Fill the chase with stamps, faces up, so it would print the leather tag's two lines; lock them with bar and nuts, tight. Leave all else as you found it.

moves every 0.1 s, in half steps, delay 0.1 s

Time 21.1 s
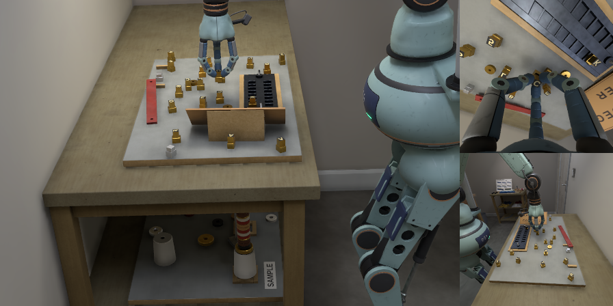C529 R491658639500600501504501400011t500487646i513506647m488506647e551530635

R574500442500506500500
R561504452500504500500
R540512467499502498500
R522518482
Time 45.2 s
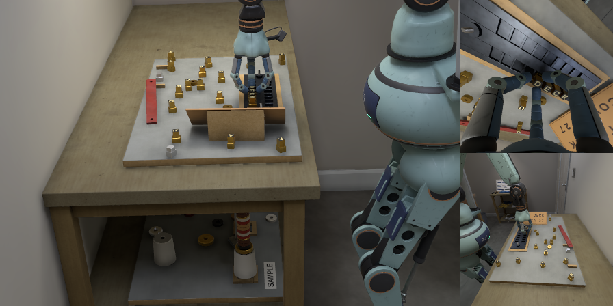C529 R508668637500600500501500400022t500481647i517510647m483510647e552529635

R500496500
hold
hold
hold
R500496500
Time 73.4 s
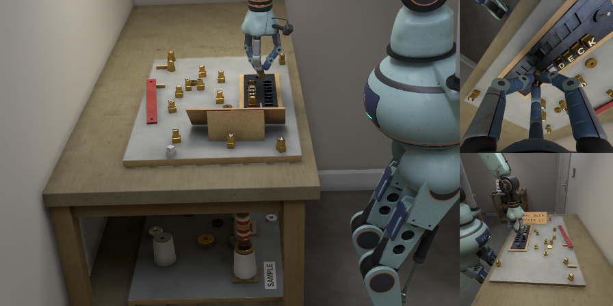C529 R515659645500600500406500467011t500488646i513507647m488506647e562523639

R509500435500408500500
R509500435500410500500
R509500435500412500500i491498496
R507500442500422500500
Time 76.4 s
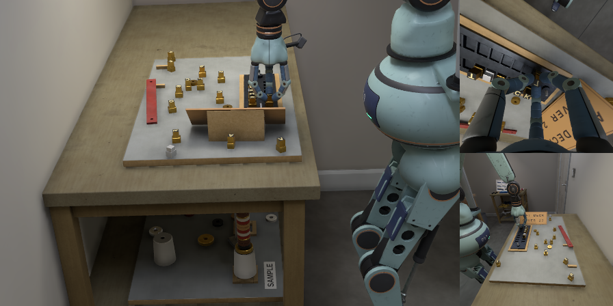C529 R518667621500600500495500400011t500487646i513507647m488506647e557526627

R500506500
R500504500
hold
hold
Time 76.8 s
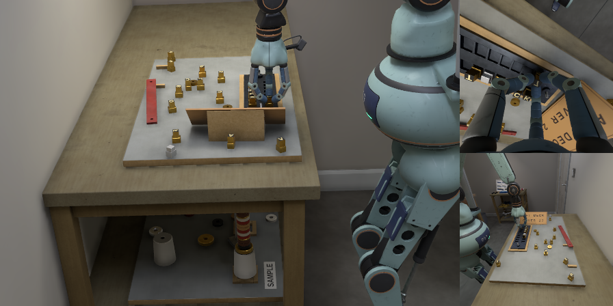C529 R518668621500600500495500400011t500487646i513507646m488506647e556527627

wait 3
Ri495499499m504499499
R500500500t500499500i499500500m501500500
Rt500498500i502501500m498501500
Rt500496500i503502500m497502500
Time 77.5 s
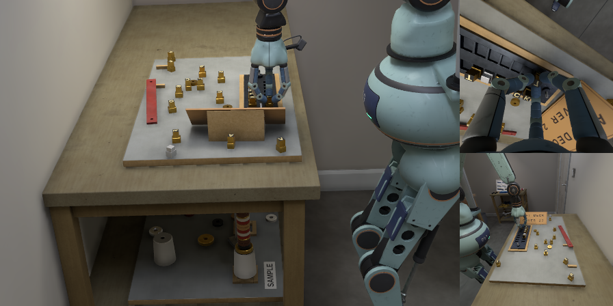C529 R518668621500600500495500400012t500487646i513507647m487506647e556527627

hold
hold
Rt500498501m499501500
hold
R500498500
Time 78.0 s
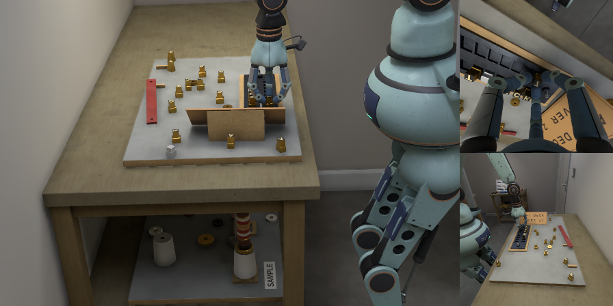C529 R518668621500600500495500400020t500482647i516509647m484508647e556527627

R500496500t500499500
hold
Rm500501500
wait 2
R500494500
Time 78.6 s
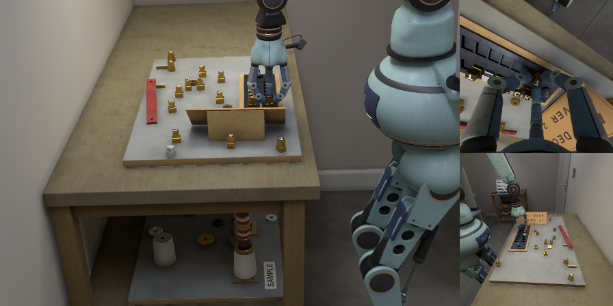C529 R518667621500600500495500400021t500481647i516509647m484509647e556527627

R500490500
R500482500
R501476502
R502478509500504500500
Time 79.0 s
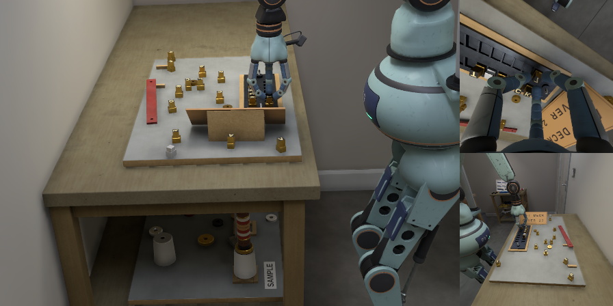C529 R518664621500600500495500400021t500481647i516509647m484509647e559525628

R504486520500510500500t500497500i503502500m497502500
R507494546500524500500
R512498574500538500500t500497500
R516500598500550500500
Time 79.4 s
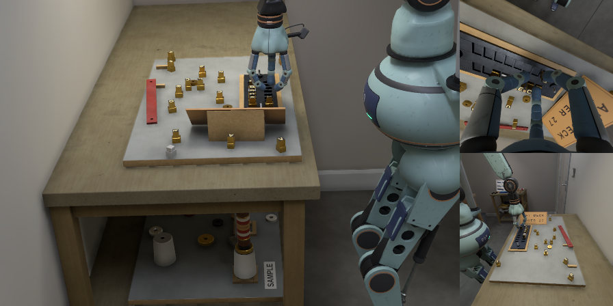C529 R519662628500600500482500402026t500479647i518510647m482511647e561523630

R521500613500558500500
R521500620500562500500
R521500623500562500500
R521500623502564499500
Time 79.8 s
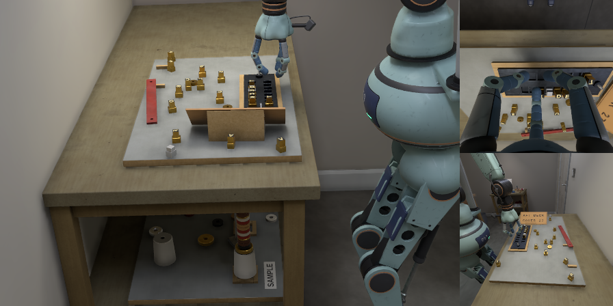C529 R524662652499600499443499418028t500478647i519511647m481511647e563522640

R524500623502564499500
R523500621502562499500
R522502617502560499500
R519504604502554499500
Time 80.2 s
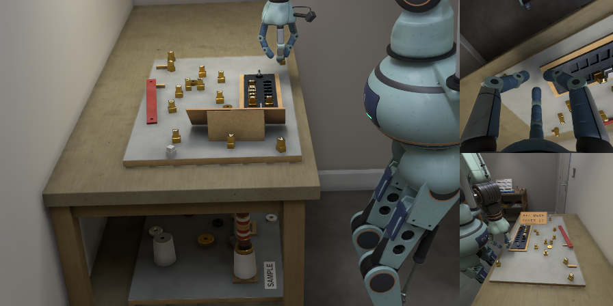C529 R529662678500600499412499453028t500478647i519511647m481511647e565523653

R515506587503544500500
R510506559503532500500
R506506532502518499500
R503504513
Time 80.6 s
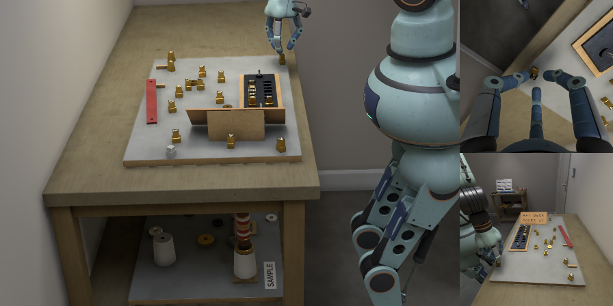C529 R532663694500600499402500482028t500478647i519511647m481511647e565526663

R501504504
hold
hold
hold
hold
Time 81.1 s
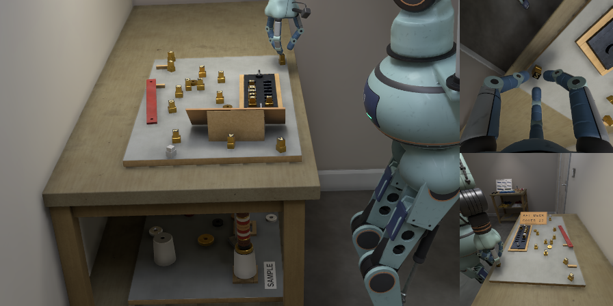C529 R532663694500600500402500482028t500478647i519511647m481511647e565527663

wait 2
R500506500500498500500
R500512500500494500500
R500518497500494500500
R500522497500496500500
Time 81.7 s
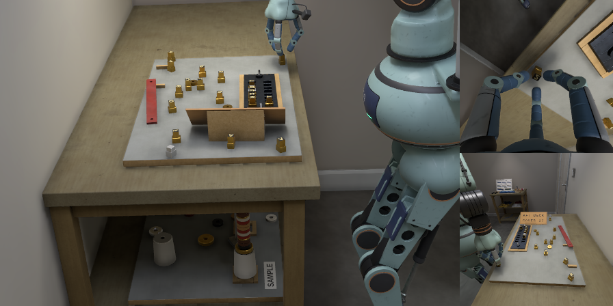C529 R532666694500600500402500479028t500478647i519511647m481511647e563528664

R500520500
R500514500t500505500i495497500m505497500
R498508501
R500504500t500505500i495497500m505496500
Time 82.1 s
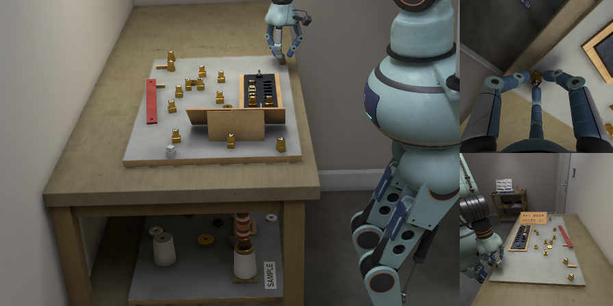C529 R532669694500600500402500478021t500481647i516509647m484510647e561530666

R500502500t500505500i494497499m506496499
Rt500505500i495497499m506497499
Rt500505500i497499500m502499499
Rt500501500i498499499m503499499
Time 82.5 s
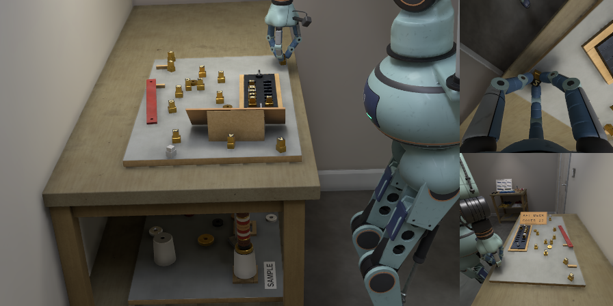C529 R532669694500600500402500478014t500486647i514507647m487507648e561530666

Rt500504497i493497496m507496496
Rt500504497i492496495m509495495
R500498500i492496496
R500492500i493497497m508497496
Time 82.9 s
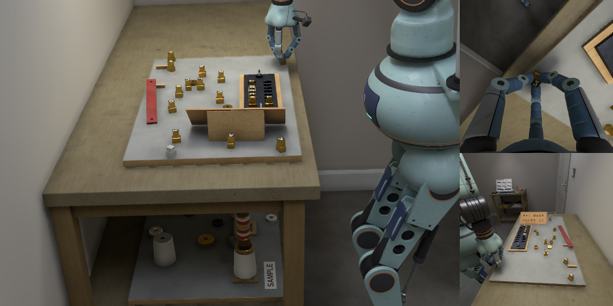C529 R532669694500600500402500478012t500486646i513506646m487506647e561530666

R500482500
R500466500
R502452499
R499456493500496500500
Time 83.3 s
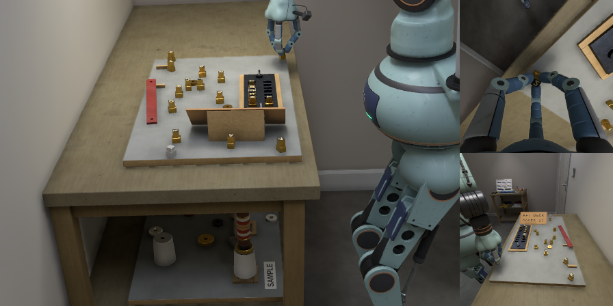C529 R532663694500600500402500478012t500486646i513507647m488506647e565526662

R496470483500490500500
R492486460500478500500
R486494436500464500500
R483498410500452500500
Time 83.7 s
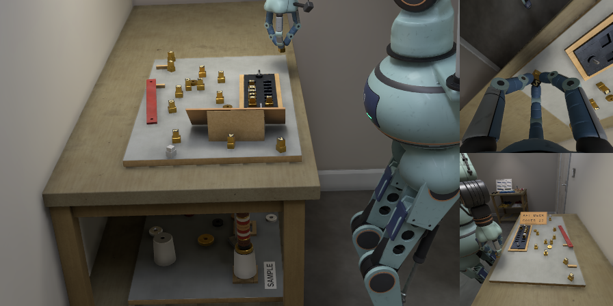C529 R530658686500600500407500462012t500486646i513507647m488506647e568523656

R479500393500442500500
R477500384500436500500
R477500384500436500500
R477500381497436500500
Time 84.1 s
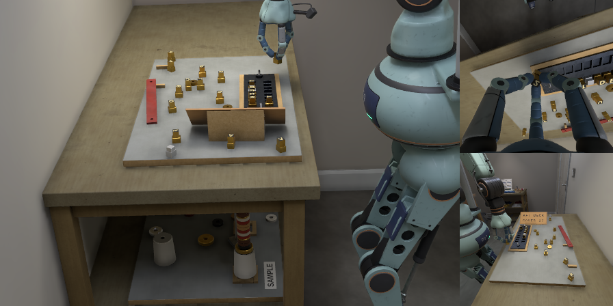C529 R526658665500600501429501430012t500486646i513507647m488506647e567521648

R477500381497436500500
R477500384498436501500
R478500389498438501500
R481502402497446500500
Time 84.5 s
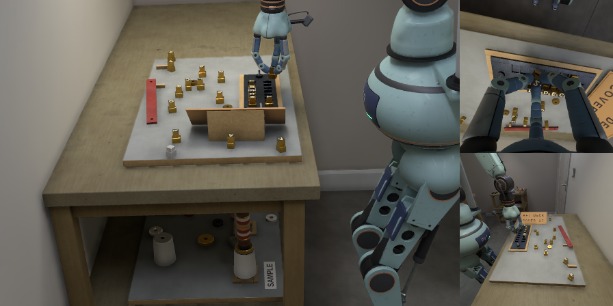C529 R521658638500600501474501403012t500486646i513507647m488507647e565521635

R483504420499456498500
R489512449500472500500i492498497m508497497
R494518471498486501500
R497522490
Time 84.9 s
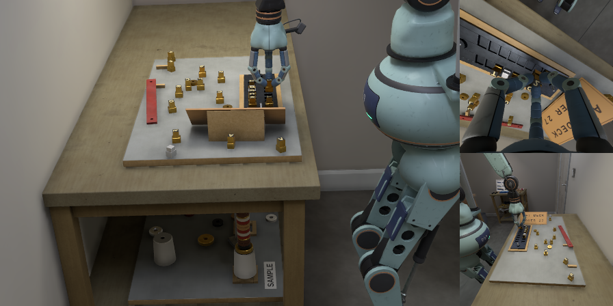C529 R518661626500600501497501400012t500486646i513507647m487507647e562523630

R499524498
R500518500
R500512500
hold
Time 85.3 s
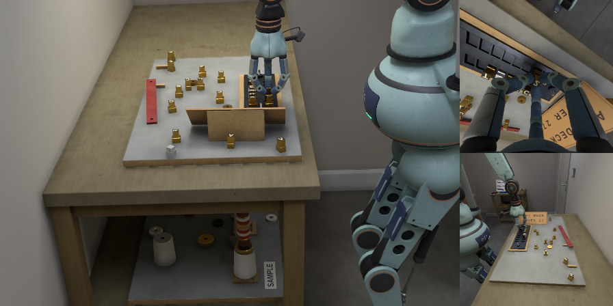C529 R518665625500600500497500400012t500486646i513507647m487507647e558525630

hold
hold
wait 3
R500502500500498500500
R500504500
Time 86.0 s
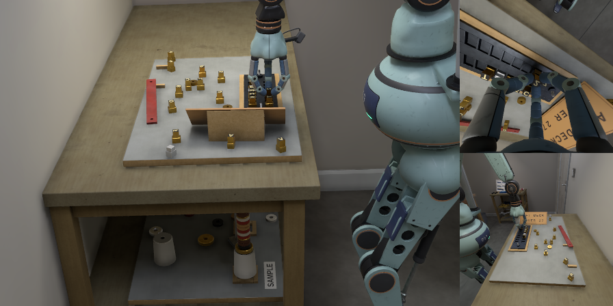C529 R518665625500600500498500400012t500486646i513507647m487507647e558525630

R500506500
hold
hold
hold
R500504500
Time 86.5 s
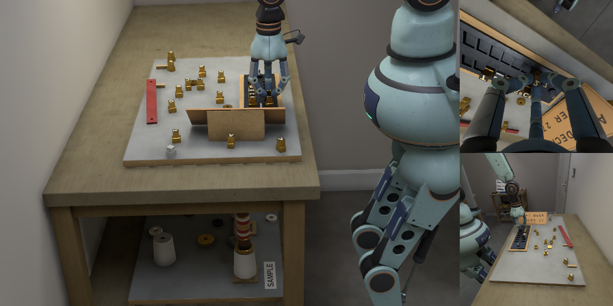C529 R518666625500600500498500400012t500486646i513507647m487507647e557526629

R500506500
R500506500
R500506500
R500506500
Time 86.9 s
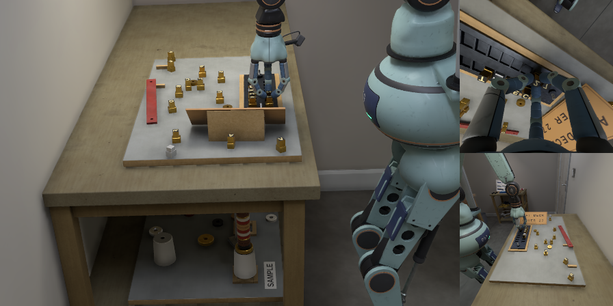C529 R518667625500600500498500400012t500486646i513507647m487507647e556526629

R500504500
hold
hold
Rt500503499i492497496m509498496
hold
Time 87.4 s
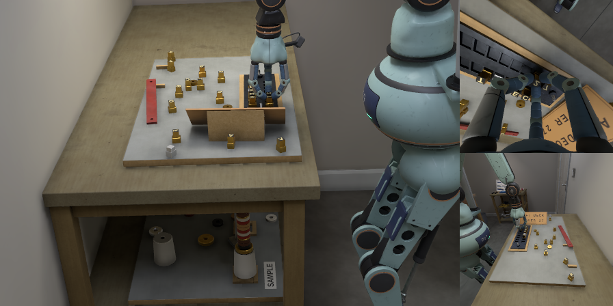C529 R518668625500600500498500400012t500486646i513507647m487507647e556527629

hold
Rt500501499i496499498m504499498
Rt500500499i500501500m500499500
Rt500498500i502501500m498501500
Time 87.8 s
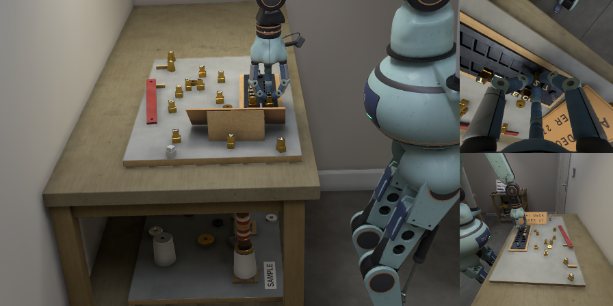C529 R518668625500600500498500400013t500486646i513507647m487507647e556527629

Rt500496500i503502500m496502500
Rm497502500
Rt500498500m497502500
Rt500499500m499501500
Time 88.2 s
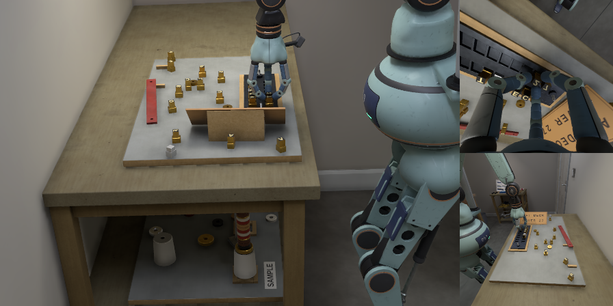C529 R518668625500600500498500400021t500482646i516509647m483509647e556527629

hold
hold
R500498500
R500496500
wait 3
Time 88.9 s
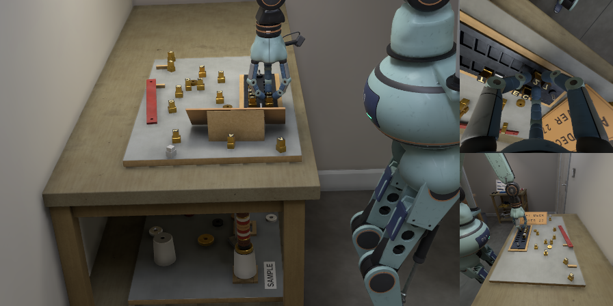C529 R518667625500600500498500400021t500482646i516509647m483509647e556526629

R500486500
R500470500
R503446500
R500430500
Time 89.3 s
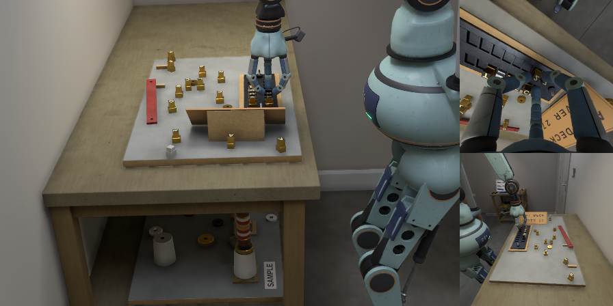C529 R518663625500600500498500400021t500482646i516509647m483509647e559525630

R494430492500496500500
R482446481500488500500t500496501i503502500m498502500
R462470461500478497500
R442492442500468497500
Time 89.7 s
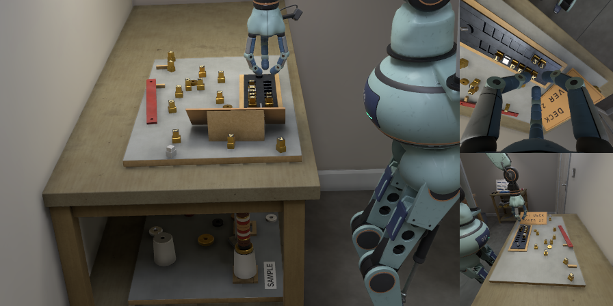C529 R514649621500600500507500400025t500479647i518510647m482510647e569519629

R423500423500458500500t500499500
R416500414498454501500
R412500409498452501500
R410502411500450500500
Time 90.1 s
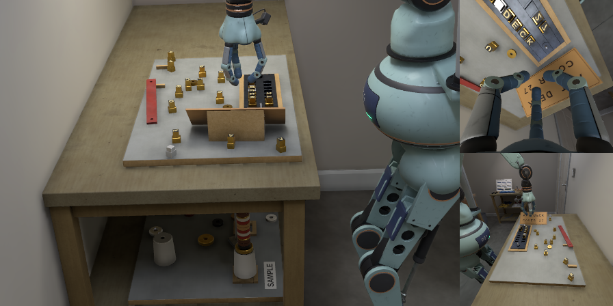C529 R496649603500600500539500408028t500478647i519511647m481511647e557527621

R412502412500450500500
R413502411498452501500
R415504412498452504500
R415512412500452503500
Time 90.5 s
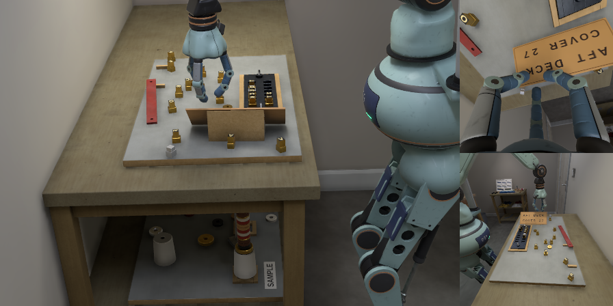C529 R480649587501600500566500425028t500478647i519511647m481511647e547536614

R422528422498456501500
R434544436498464501500
R453552456498474501500
R474552475500486503500
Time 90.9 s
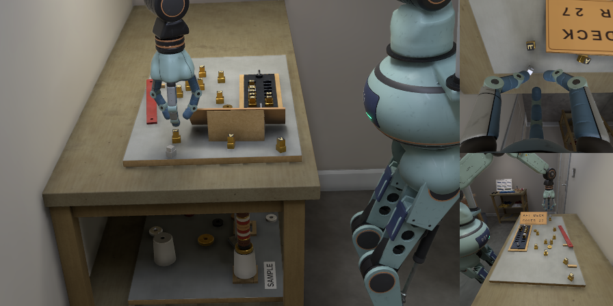C529 R464656571501600501586500449028t500478647i519511647m481511647e536553604

R490538490
R496522498498498501500
R498510501
hold
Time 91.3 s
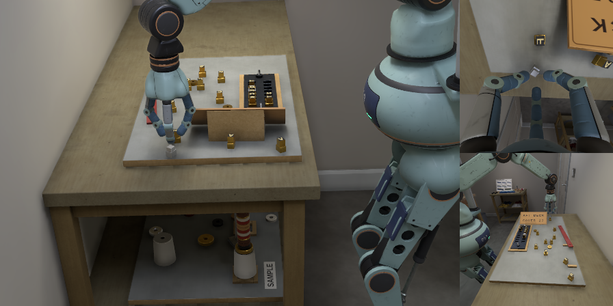C529 R462663569500600500588500453028t500478647i519511647m481511647e531561601

hold
hold
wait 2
R497508500500508500500
R496516498500514500500
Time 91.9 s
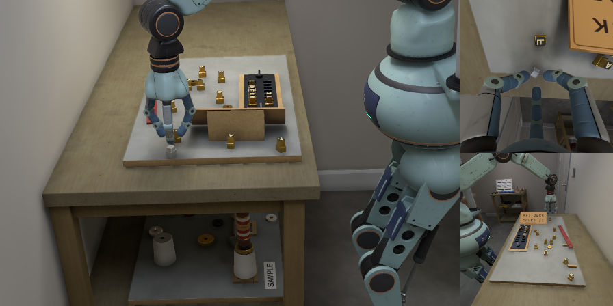C529 R461664569500600500587500451028t500478647i519511647m481511647e531561601

R496522498500512500500
R497526500500508500500
R498526501
R498520501t500505500i495497500m506497500
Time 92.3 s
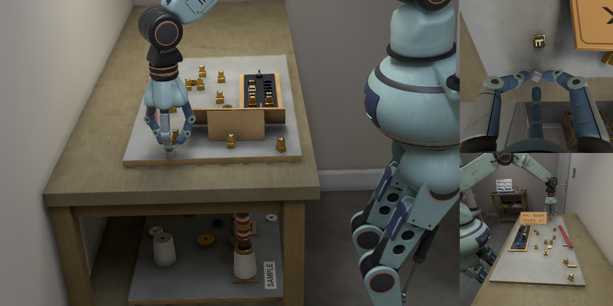C529 R461669569500600500584500445028t500478647i519511647m481511647e530564600

R499510498
R500506500t500505500i495497500m506496499
Rt500505500i495497500m506496499
Rt500505500i495497500m505496500
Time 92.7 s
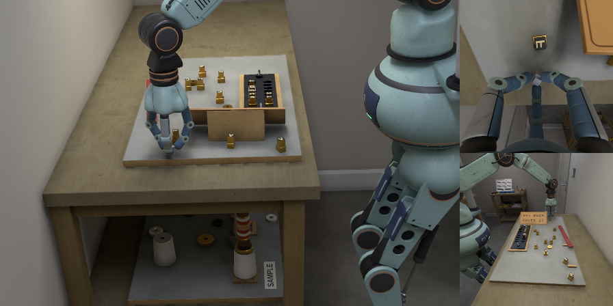C529 R461671569500600500584500445016t500484647i515508647m487507647e529565600

Rt500505500i499500500m501500500
Rt500502499i496499498m504499498
Rt500504497i492496495m508496495
Rt500504497i491495495m509495495
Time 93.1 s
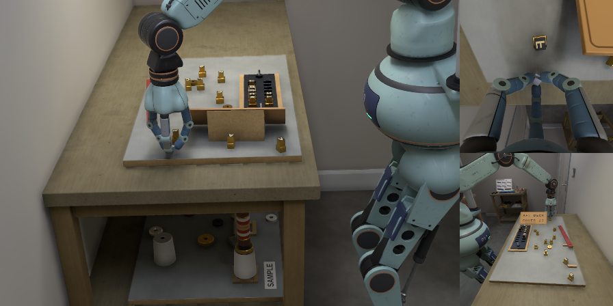C529 R461671569500600500584500445013t500487647i514507647m488507647e529565600

R502498499
R500488500i492497497
R500474500
R500450500
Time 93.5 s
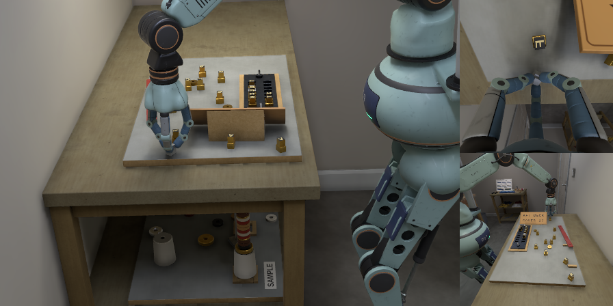C529 R461668569500600500584500445012t500487646i513507647m488506647e530564600

R500430500500502500500m508497496
R505422506500504500500
R513424513500506500500
R528442531500514500500
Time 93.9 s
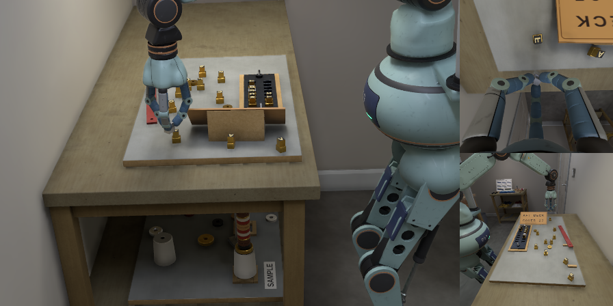C529 R461654569500600500582500443012t500487646i513507647m488506647e533557602

R546464550500522500500
R563482570500530500500
R573494579500536497500
R579500586500540497500
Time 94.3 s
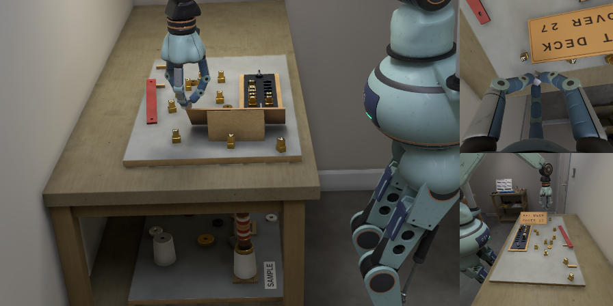C529 R473647581499600500571501429012t500487646i513507647m488506647e541543609

R579500586502540499500
R581500589500540500500
R580500587499540498500
R581500589500540497500
